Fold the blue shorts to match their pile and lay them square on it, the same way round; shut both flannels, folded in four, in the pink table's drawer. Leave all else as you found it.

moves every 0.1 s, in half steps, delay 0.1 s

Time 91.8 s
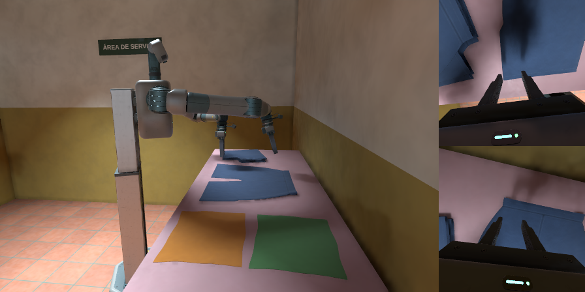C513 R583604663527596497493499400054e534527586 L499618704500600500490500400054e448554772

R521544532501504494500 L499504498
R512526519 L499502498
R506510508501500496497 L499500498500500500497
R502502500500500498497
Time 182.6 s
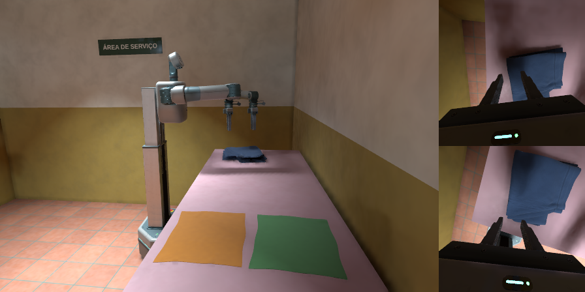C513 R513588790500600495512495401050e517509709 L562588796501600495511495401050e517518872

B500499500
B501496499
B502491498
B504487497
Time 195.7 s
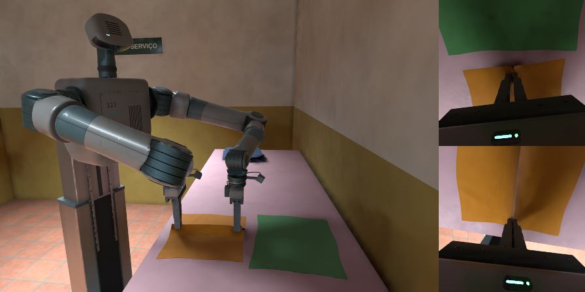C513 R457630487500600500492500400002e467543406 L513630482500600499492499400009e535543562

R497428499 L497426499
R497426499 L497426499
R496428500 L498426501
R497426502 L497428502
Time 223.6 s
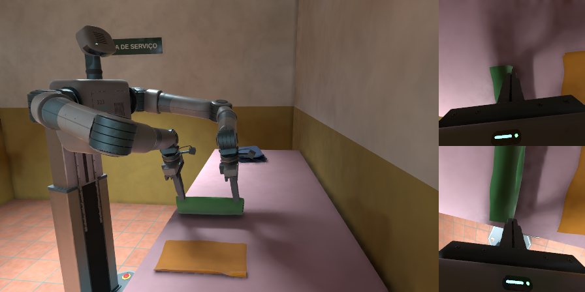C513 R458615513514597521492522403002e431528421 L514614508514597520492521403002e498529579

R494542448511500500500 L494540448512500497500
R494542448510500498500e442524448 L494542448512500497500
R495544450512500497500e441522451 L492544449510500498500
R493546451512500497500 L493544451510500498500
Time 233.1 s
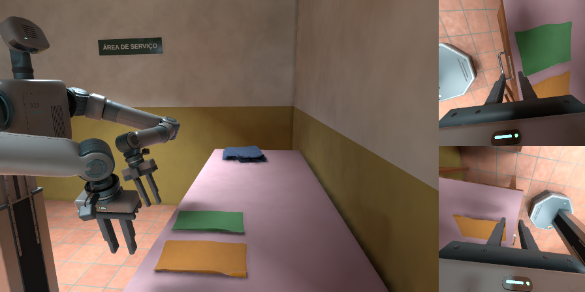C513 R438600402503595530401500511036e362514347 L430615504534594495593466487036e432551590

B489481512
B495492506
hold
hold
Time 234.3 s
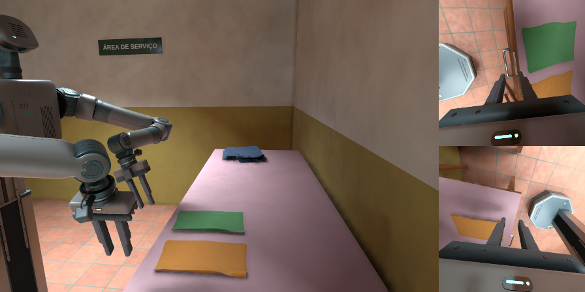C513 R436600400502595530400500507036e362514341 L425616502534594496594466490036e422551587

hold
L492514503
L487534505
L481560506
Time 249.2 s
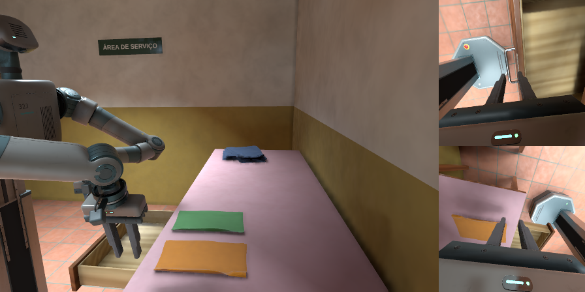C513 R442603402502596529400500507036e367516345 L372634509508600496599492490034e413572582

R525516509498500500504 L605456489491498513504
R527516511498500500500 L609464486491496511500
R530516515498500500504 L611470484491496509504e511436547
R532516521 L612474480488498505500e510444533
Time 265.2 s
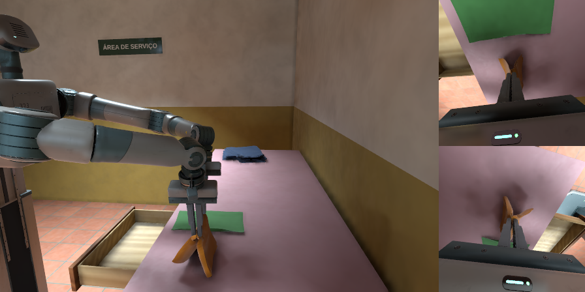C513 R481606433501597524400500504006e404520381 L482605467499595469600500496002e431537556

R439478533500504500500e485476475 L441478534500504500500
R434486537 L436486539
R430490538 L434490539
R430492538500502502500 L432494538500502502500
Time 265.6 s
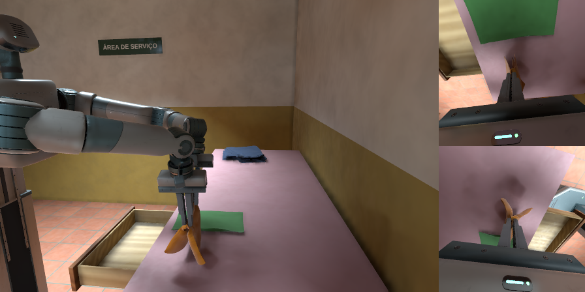C513 R472601438502597524400501506006e401515376 L474600471499595469600499494002e431535566

R429494536500502502500 L434496537500504502500
R430498538 L434496537
R430498538500502500500 L434498539
R430500538 L432500538500502500500
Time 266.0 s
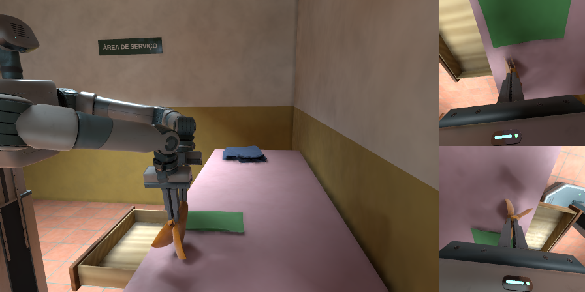C513 R461600444502597523400500507006e398513372 L464600477498595469600500493002e429536576

R430500538500504500500 L432502538500504500500
R430502538 L434502537
R430504538e495496494 L434504537
R429508536500502502500e500496500 L434506537500504502500
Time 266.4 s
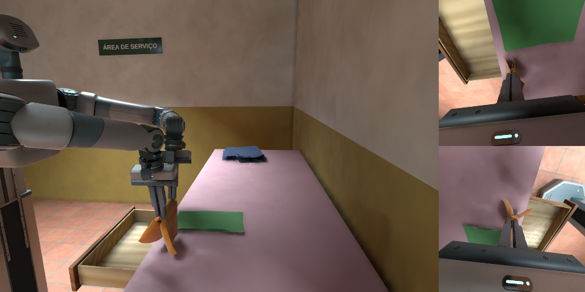C513 R450600450503597523400501509006e397512370 L453600483498595469600499491002e427537585

R429510536500502502500 L434508537
R431510536 L436510537
R435512533500502500500 L437512533500502500500
R441512530500502500500 L443512530
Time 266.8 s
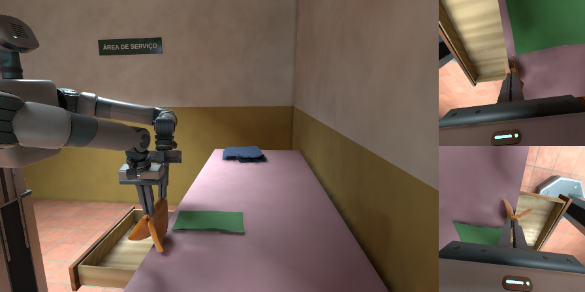C513 R439602456503597523401500510006e396511369 L442601489497595469600500490002e424538593

R450510525 L452510525500502500500
R462506520 L464508520
R477504513 L477504513
hold
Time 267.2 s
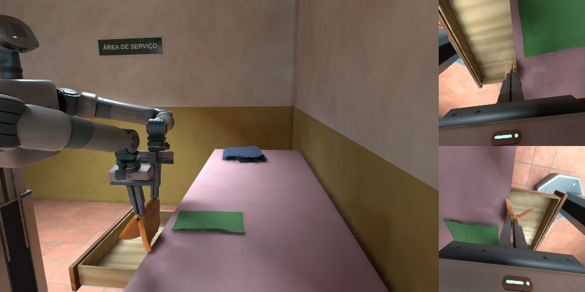C513 R431604460503597523401500511006e397512370 L434603493497595469599500489002e421540598

hold
R496498500 L496498500502502500500
hold
L498498500
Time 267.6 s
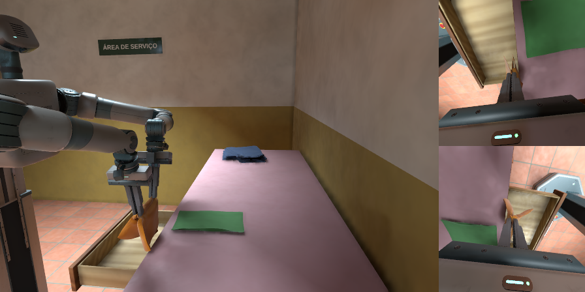C513 R429604461503597523401500511006e397513370 L433604494497595469599500489002e421540599

R498498500500502500500 L498498500500500500500
hold
R498498500
R498498500500500500500
hold
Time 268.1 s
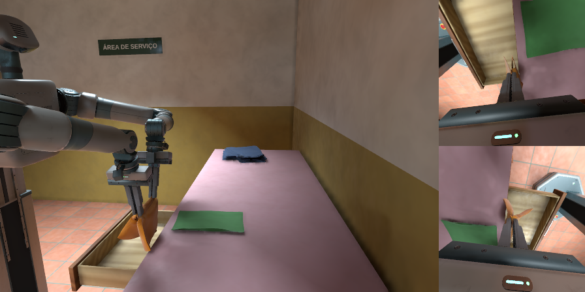C513 R429604461503597523401500512006e397513370 L433604494496595470599500489002e421540598

hold
L500500500
hold
hold
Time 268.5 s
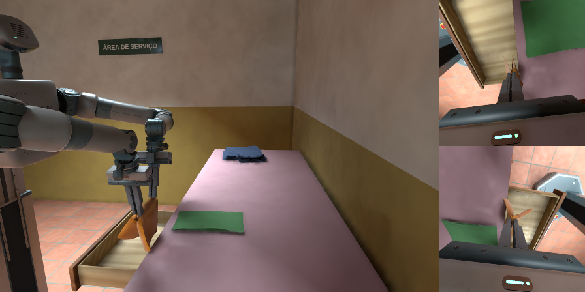C513 R429604461503597524401500512006e397513370 L433604494496595470599500489002e421540598

hold
hold
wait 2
R496502500499500494500 L496502500499500494500
R496506500499500488500 L494506501499500488500
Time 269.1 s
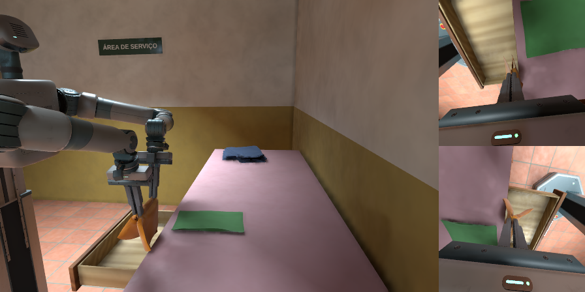C513 R429604461503597524401500512006e397513370 L433604494496595470599500489002e421540598

R494512501498500480500 L492514503498500480500
R492518501497500476500e498508496 L492518503495500476500
R490524501497500472500 L492524503495500472500
R492530501497500470500 L492530501495500470500
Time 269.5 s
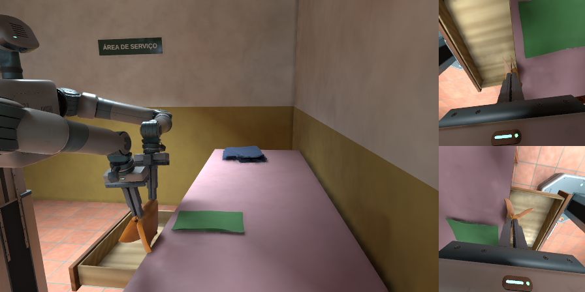C513 R429606461511597523401509512006e396514369 L433606494505595468599491489002e420542600

R492534501497500470500 L490536501497500470500
R492536499497500470500 L492536501497500468500
R492542501497500470500 L492542501497500468500
R494546501497500468500 L492546501495500468500
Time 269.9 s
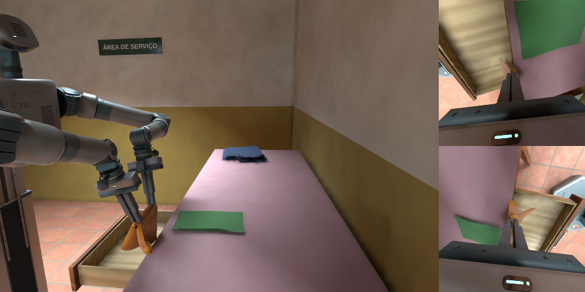C513 R428612461527594521404525511006e395520368 L432612494520592466596475489002e417548602

R494554501497500470500 L492552503495500470500
R494556501497500470500e493578507 L492556503497500472500e472560505
R492556503497500474500 L494556501497500474500e474556503
R494552503497500476500 L494552501497500476500
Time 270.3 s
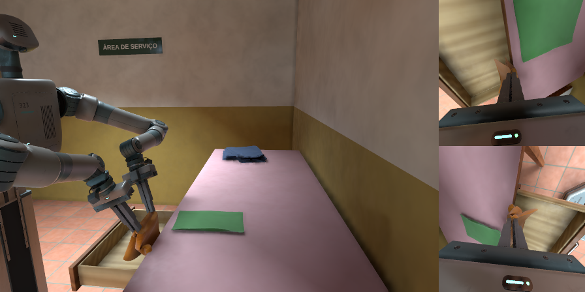C513 R427620461543588519410541511006e393532368 L431620494536586464590458490002e412557603

R494542501498500482500 L494542501498500482500
R494532501499500486500 L496532500499500486500
L496518500
R498508500
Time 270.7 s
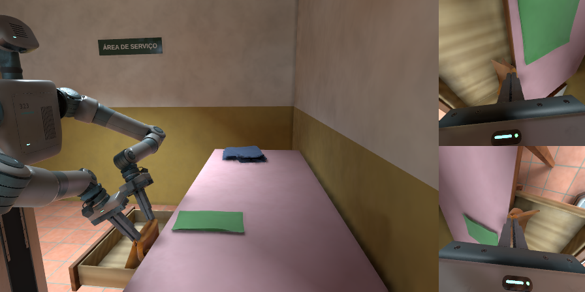C513 R426628461552583518415551510006e392542369 L430628494545581463585449490002e408565603

L498502500
hold
hold
hold
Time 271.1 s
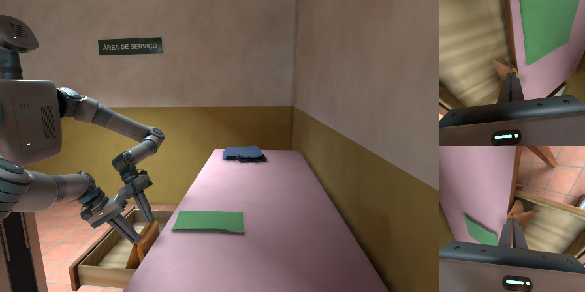C513 R426629461554582518416553510006e391544370 L430630494546581463584447490002e408566603

hold
hold
R500500498
hold
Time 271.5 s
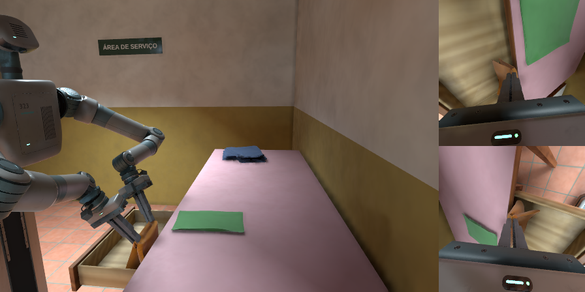C513 R426630461554582518416553510006e391544370 L430630494546581463584447490002e408566603

hold
hold
hold
hold
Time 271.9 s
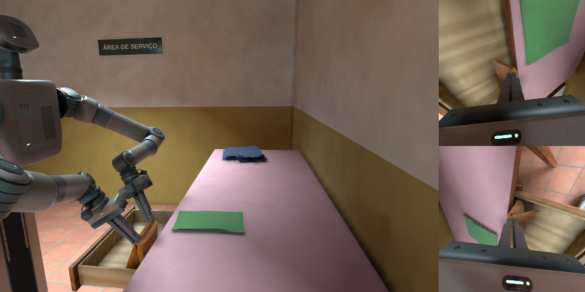C513 R426630461554582518416553510006e391544369 L430630494546581463584447490002e408566603

hold
hold
hold
hold
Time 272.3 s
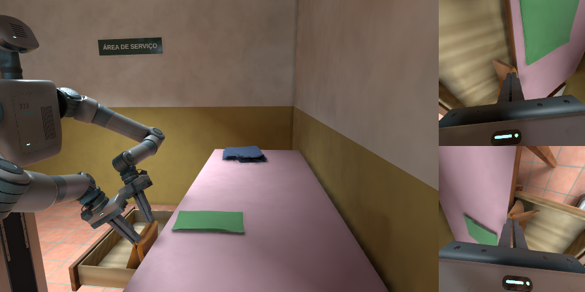C513 R426630461554582518416553510006e391544369 L430630494546581463584447490002e408566603

hold
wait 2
R498506502 L498506502
R498514502498500500500 L498514504
R496524504 L498526504
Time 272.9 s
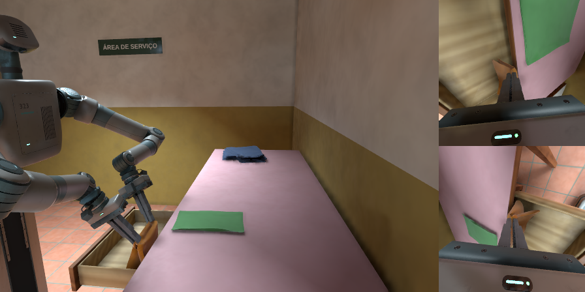C513 R426630461554582518416553510006e391544369 L430630494546581463584447490002e408566603

R496532504498500502500 L498534504500500502500
R492538503500500504500 L496540504500500504500
R488540503501500506500e501516508 L492540503500500504500
R482536502501500506500 L482536504501500506500
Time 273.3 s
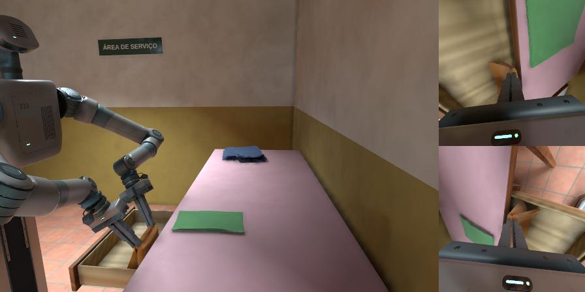C513 R426635461553583518415552509006e391548371 L430635495545581463585448490002e406569603

R474532503501500506500 L474532503501500508500
R466528504501500508500 L466528506501500508500
R460526504501500510500 L462524506501500510500e494508499
R458520504501500510500 L458522506501500510500e496506498
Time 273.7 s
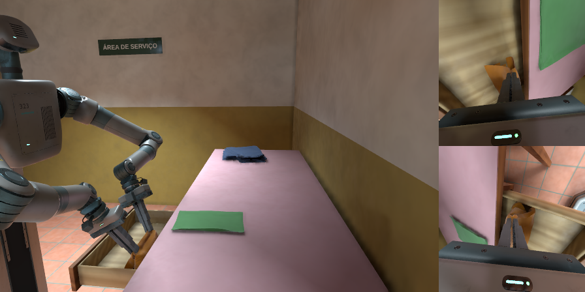C513 R423641462550585518413549510006e390551372 L427641495542583463587452490002e404571604

R458518504501500510500 L456518505501500510500
R456514505501500510500 L454514505503500510500
R454512505501500510500 L454510505503500508500
R456508505501500508500e500504504 L456508507501500508500
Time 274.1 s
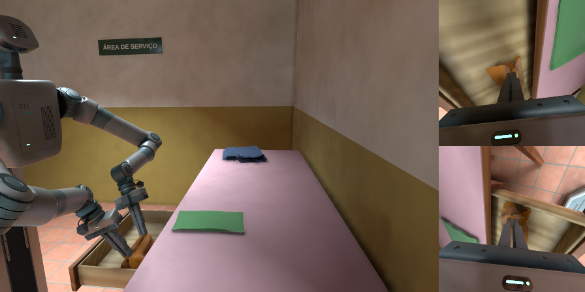C513 R416644463545588519410543510006e389553372 L420644496537585464590457490002e403573604

R460504504499500506500e500506504 L460506506501500506500
R468502503499500506500e502502504 L468502505501500506500
R474502503e500504502 L474500503
L484500502
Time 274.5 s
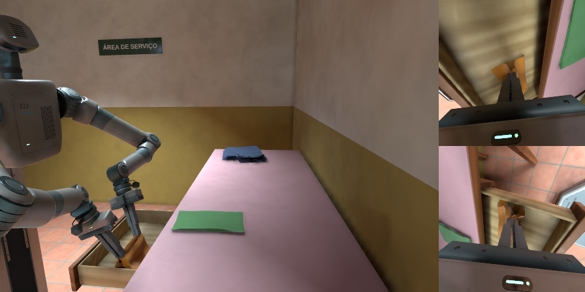C513 R410646463541589519409540510006e389554372 L414646497534587464591460489002e401574604

R490500501 L490500501
hold
hold
hold
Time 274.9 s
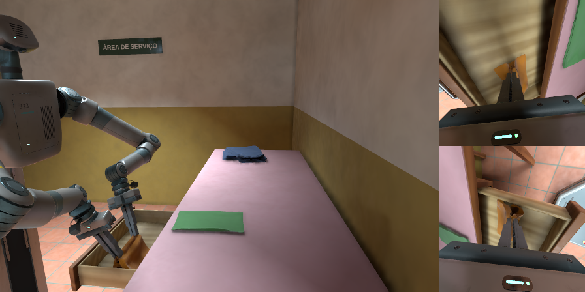C513 R408646463540590519408539510006e389555372 L412646497533587464592461489002e401575604

R500484498500500502500 L500484500500500502500
R502468498500500504500 L502468500500500504500
R506448497503500506500 L506448497501498506500
R508434497503500506500e515442486 L510434497501498506500
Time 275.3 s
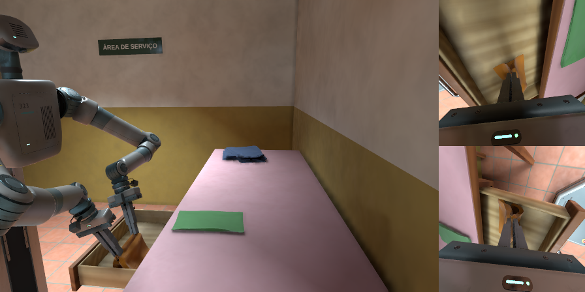C513 R408643463539590519408537510006e389553372 L412643497532588465592462489002e402574604

R512424495503500506500e517430486 L513424495501500508500
R515420494501500508500 L513422495503500508500
R515420494501500508500 L515420494503500508500e543440491
R517420494 L518420496501500506500
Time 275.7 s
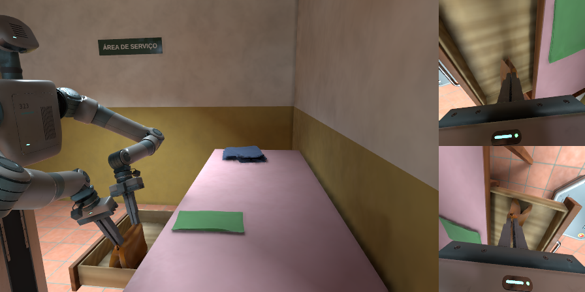C513 R410631463535591520406534511006e392543370 L414631496528589465594466490002e407567603

R517422494501500506500 L520420496501500506500
R522422496 L522422496
R523422493501500506500e505424491 L524422495500500504500
R527424493e503426494 L528424495500500504500
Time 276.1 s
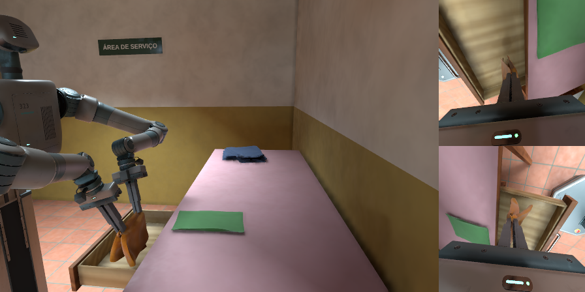C513 R414619462532592521405531511006e393532367 L418619495526590466595469490002e413558602

R531426493500500504500e501426494 L531426493501500506500
R537430492500500504500e499430494 L537430492
R547438489498500504500 L547438491500500504500
R555446488498500504500 L555446490500500504500
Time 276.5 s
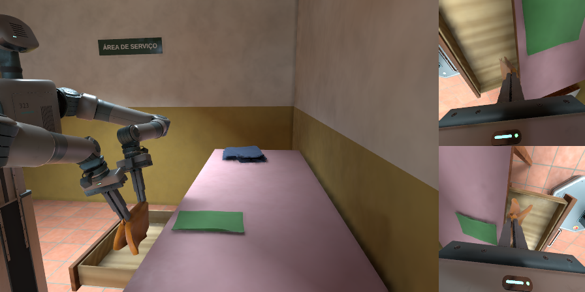C513 R420607460530593521405528511006e393520366 L424607494523591466595472489002e417549601

R563454487500500504500 L563454487500500504500
R567460487 L567460487
R571466484500500502500 L571466486500500502500e516464484
R571470484500500502500 L573472486500500502500
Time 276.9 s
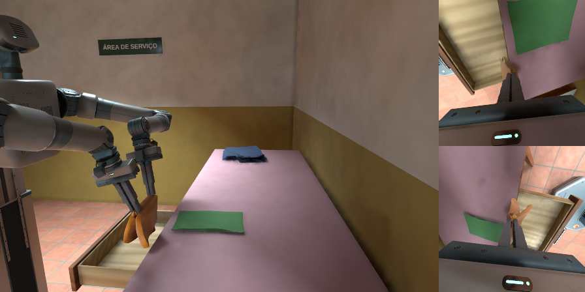C513 R430600458528594521404526511006e393512365 L434600492521592466596474489002e420542600

R573476486500500502500e507476509 L575476486
R575482486e512482517 L575482488500500502500
R577488486e514486519 L577488488
R579494487500500498500 L577494488500500498500
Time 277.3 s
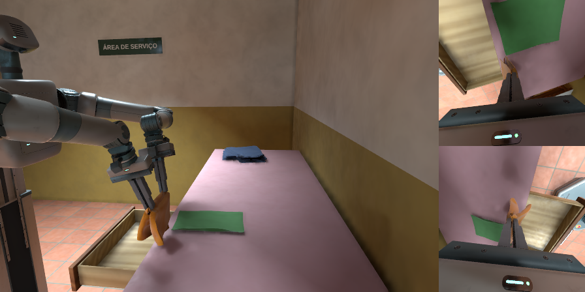C513 R443596456526594521404525511006e393508366 L447596489519592466596476489002e422537597

R579496485500500496500 L579496489500498496500
R579498487499500494500 L579496489499498494500
R579498487 L579498489499500494500
R577500488497500494500 L579498489499500492500
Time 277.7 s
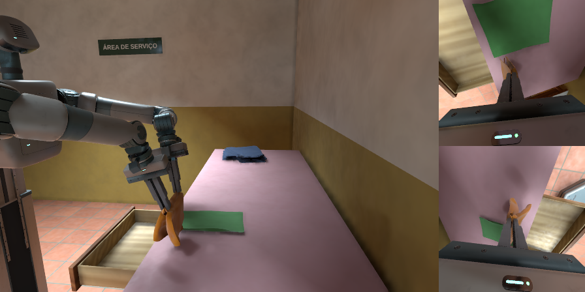C513 R456596454528594522404526511006e395507369 L460596487521592466596474489002e424536593

R579500487497502494500 L579500489
R579500487499502494500 L579500489499500494500
R579500489499500494500e523512530 L580502491499500494500
R579502489499500492500e524508532 L580502491499498494500
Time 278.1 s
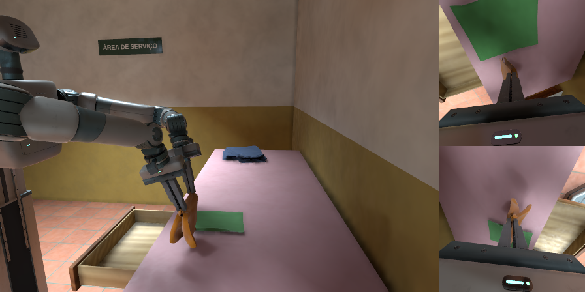C513 R470596452530593521405528511006e398509373 L474596485523591466595472489002e426536588

R579502489 L580504491499498494500
R577504490499500494500 L580506493501498494500
R573504490499500494500 L574506492499500494500
R567506491499500494500 L568506495499500494500
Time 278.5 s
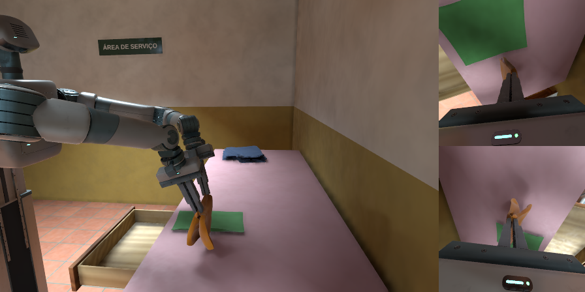C513 R483597450533592521406531511006e402510378 L487597484526590465595469490002e428536582

R553506492 L554504494499500494500
R540504496 L540504498
R524500497 L524500499
hold
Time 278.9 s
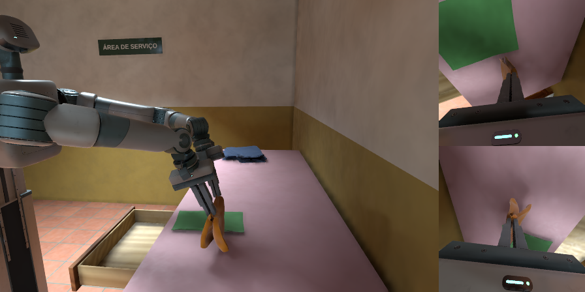C513 R492599449534592521406533511006e405513382 L496598483528589465594467490002e429536577

hold
R498498500498500498500 L498498502
hold
hold
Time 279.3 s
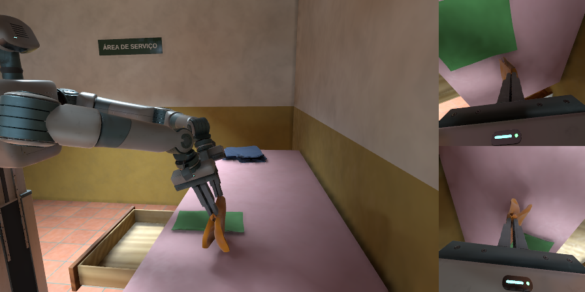C513 R493599449535591520406533511006e406514383 L497598483528589465594466490002e429536576

hold
R496496500
hold
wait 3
R492504499500502498500 L490504501500500498500
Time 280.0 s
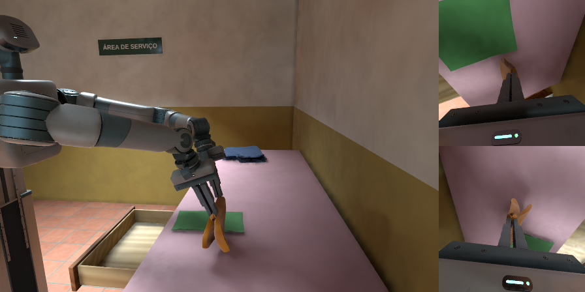C513 R493598449535591520406534510006e406514383 L497599483528589465594466490002e429537576

R484512500499502494500 L482512500499500494500
R472520501499502492500 L470520501499500492500
R462526502499500490500 L462524500499500490500
R454528503497500492500 L454526503499500492500
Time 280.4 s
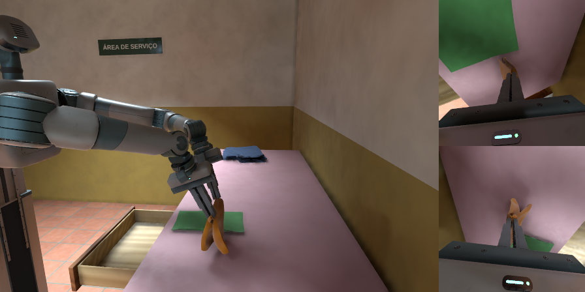C513 R491601449538590520408537511006e405514381 L495601483531588465593463490002e428538578

R450528503499500494500 L450528503
R448524506500500496500 L448526506500500496500
R446524506e490508485 L446524506
R445522508 L445524508e490514521
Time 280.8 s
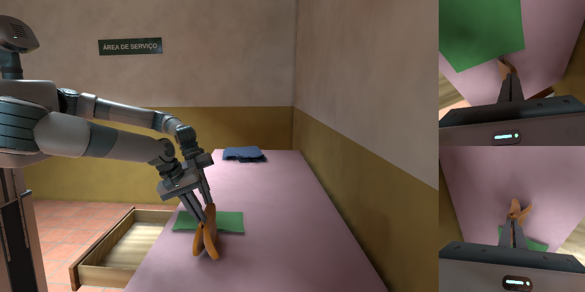C513 R483606449541589519409540511006e402516377 L487606483534587465591460490002e426542583

R445520508 L445522508
R445520508500500498500 L445520508
R445522508 L445520508500500498500
R445524508 L447522508
